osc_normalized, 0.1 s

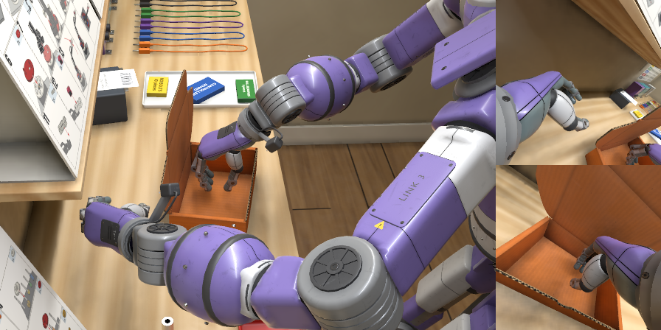R 468 -20 41, 1 -1 -100, 99 15 1, 21, tips 15 29 124, 21 65 125, 4 65 125, -12 66 122. L 562 198 145, 13 -86 -50, -99 -15 0, 43, tips 15 -18 125, 21 -76 126, 4 -76 125, -13 -77 121. Base. Camera 176 978 909, 18 -76 -62, -97 -26 4

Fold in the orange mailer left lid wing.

[0.011, 0.004, -0.025, 0.000, 0.031, 0.000, 0.56, 0.000, 0.000, 0.000, 0.000, 0.000, 0.000, 0.000, 0.000, 0.000, 0.000, 0.000, 0.000, 0.003, -0.002, 0.000, 0.000, 0.000, 0.000, 0.09, 0.000, 0.000, 0.000, 0.000, 0.000, 0.000, 0.000, 0.000, 0.000, 0.000, 0.000, 0.000, 0.000, 0.000, 0.000]
